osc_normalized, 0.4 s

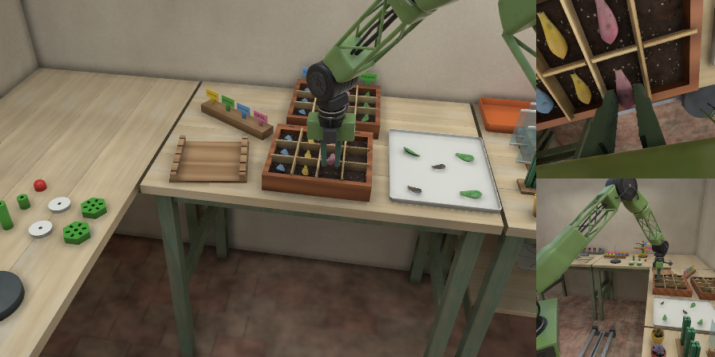R 868 184 73, -4 -5 -100, -58 -81 6, 22. Base. Camera -31 787 831, 72 -35 -60, -43 -90 1

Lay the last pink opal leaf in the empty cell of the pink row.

[-0.001, 0.002, -0.134, 0.000, 0.000, 0.000, 0.60, 0.000, 0.000, 0.000]
